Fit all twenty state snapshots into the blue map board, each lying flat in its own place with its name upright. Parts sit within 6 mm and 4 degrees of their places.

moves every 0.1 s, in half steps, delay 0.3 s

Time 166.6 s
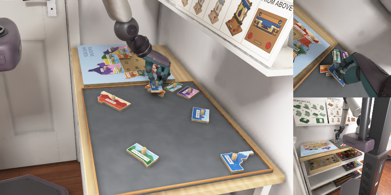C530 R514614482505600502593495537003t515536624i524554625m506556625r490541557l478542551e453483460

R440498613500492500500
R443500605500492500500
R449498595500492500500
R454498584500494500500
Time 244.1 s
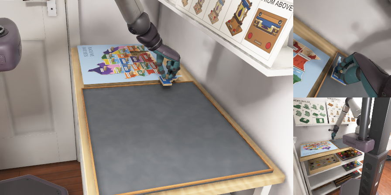C530 R525614498505600501597495525004t515536624i524554625m507556626r490542557l478541552e461491451

R450498623e482514577
R450498621e484520575
R450498621e483522571
R450500621e485528569
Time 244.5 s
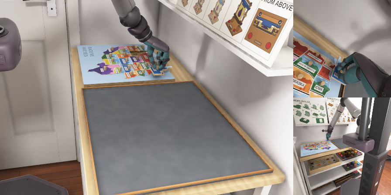C530 R517614519505600501597495526004t515536624i524554625m507556626r490542557l478541552e458492466

R450498621
R452500617
R455498610
R457498600
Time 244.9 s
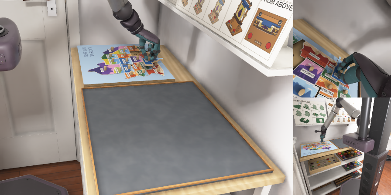C530 R508614541505600501597495526004t515536624i524554625m507556626r490542557l478541552e455496478

R462498590
R466498580
R471500569
R475504559
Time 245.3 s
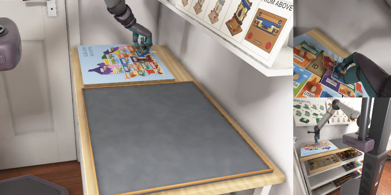C530 R501614558505600501597495526004t515536624i524554625m507556626r490542557l478541552e453501486

R478508547
R484512535500498500500
R489514525
R493514516
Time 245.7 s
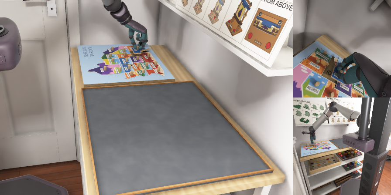C530 R496615571505600501597495526004t515536624i524554625m507556626r490542557l478541552e450508494

R494510508
hold
hold
R500500496
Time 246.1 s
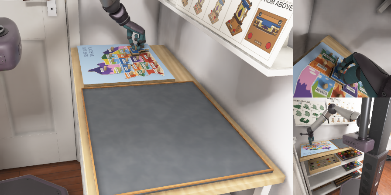C530 R495617575505600501596495526004t515536624i524554625m507556626r490542557l478541552e450512497

hold
hold
hold
Rt500507498
hold
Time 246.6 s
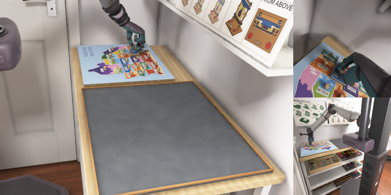C530 R495618575505600501596495526004t515536624i524554625m507556626r490542557l478541552e450512497

R500496496
R500496494
hold
R500498496
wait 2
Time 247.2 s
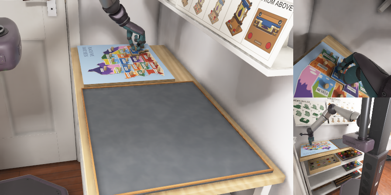C530 R495618575505600501596495526004t515536624i524554625m507556626r490542557l478541552e450512497

R498500500498502496500
R498504500496502492500
R498510500
R500512498496500496500
R500510500
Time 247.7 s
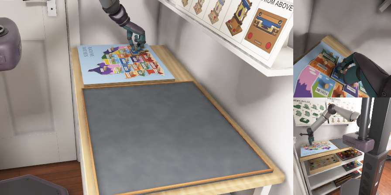C530 R495618575507600500596494526004t515536624i524554625m507556626r490542557l478541552e449513498

R500508500
hold
R500504500
hold
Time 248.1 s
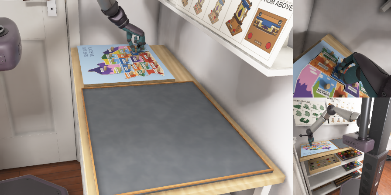C530 R495621575508600498596493526004t515536624i524554625m507556626r490542557l478541552e448515499

hold
hold
R498498498t500504499i500499500m500497499
Rt501500500i500501500m500499500
R500496498t500498500i500502500m500502500
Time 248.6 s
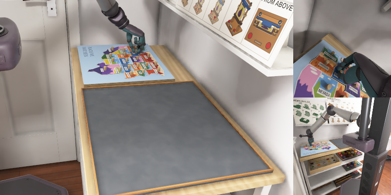C530 R495621575508600498596493526005t516535625i524554625m507556626r490542557l478541552e448515500

R500494498t500496500i500504500m500504500
R500486498t499492500i501509500m500510499r500500502l500499502
R498478496i500508500r500500503l500498504
R494470490t500498500m500504500r500500504l500499503
R487464483i499502500r500500503l500500503
R476456467l500500503
